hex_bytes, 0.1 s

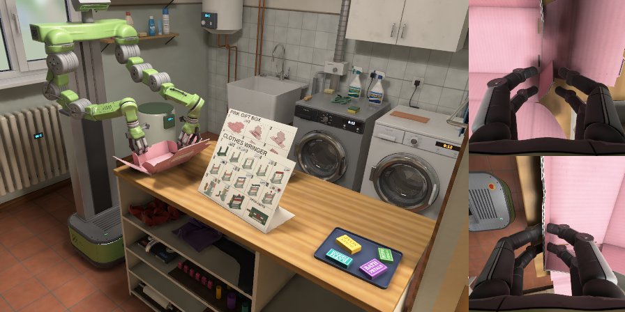R -462 838 1767, 17 99 -3, 74 -15 -65, 0, tips 19 -8 144, 18 6 144, -18 5 144, -18 -8 144. L -215 803 1805, -16 98 15, 68 0 73, 32, tips 18 25 146, 18 -23 145, -18 -23 145, -18 23 145. Base. Camera 1739, 2 43 90, 100 -4 0

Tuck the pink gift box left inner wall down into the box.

7FF7FC7FD800800800FFF8007F080580080E80E8008008008007F38007F67C9847800800800C728007F17EF80083D7EC80083D7EC8007C37EC800800800
